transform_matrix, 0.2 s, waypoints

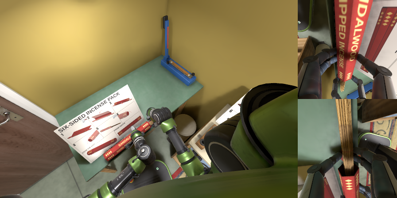R 422 -163 840, 0 0 -100, -95 -32 0, 26, tips 0 -22 145, 12 21 146, -12 21 146. L 375 -41 856, 46 -7 -89, 86 29 42, 43, tips 0 30 145, 12 -30 146, -12 -30 146. Base. Head -20 57. Camera 130 -24 1661, 49 -19 -85, -34 -94 1
right matrix: 0.325 -0.946 0.004 0.422 -0.946 -0.325 0.000 -0.163 0.001 -0.003 -1.000 0.840; gripper: 0.026; thumb: 0.000 -0.022 0.145; index: 0.012 0.021 0.146; middle: -0.012 0.021 0.146
left matrix: -0.232 0.858 0.459 0.375 0.954 0.293 -0.065 -0.041 -0.190 0.422 -0.886 0.856; gripper: 0.043; thumb: 0.000 0.030 0.145; index: 0.012 -0.030 0.146; middle: -0.012 -0.030 0.146
base: 0.000 0.000 0.000
head: -0.351 0.999

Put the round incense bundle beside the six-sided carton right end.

right matrix: 0.325 -0.946 0.004 0.422 -0.946 -0.325 -0.001 -0.163 0.002 -0.003 -1.000 0.840; gripper: 0.041; thumb: 0.000 -0.030 0.145; index: 0.012 0.029 0.146; middle: -0.012 0.029 0.146
left matrix: -0.230 0.859 0.458 0.375 0.954 0.291 -0.066 -0.041 -0.190 0.421 -0.887 0.856; gripper: 0.028; thumb: 0.000 0.020 0.142; index: 0.012 -0.022 0.145; middle: -0.012 -0.023 0.145
head: -0.352 0.999
